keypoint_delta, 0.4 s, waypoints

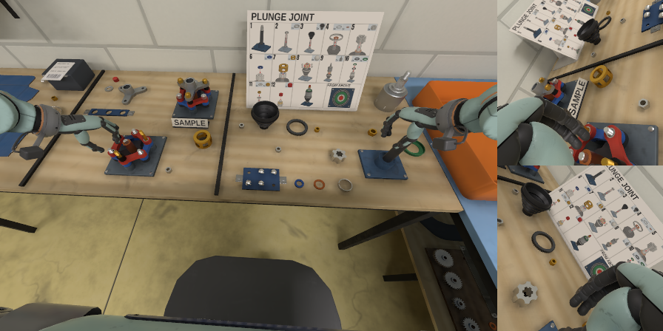R 344 379 304, 0 100 0, -28 0 96, 25, tips 13 21 105, 18 58 106, 4 58 105. L -373 412 317, 0 100 0, -68 0 -73, 28, tips 12 -19 105, 17 -60 106, 3 -60 106. Base. Camera 542, -1 86 52, 100 1 0

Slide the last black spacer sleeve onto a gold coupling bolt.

R498500501503499495500499503t500500500i500500500m500500500 L500500500502501504496501497t500500500i500500500m500499500 B523561500
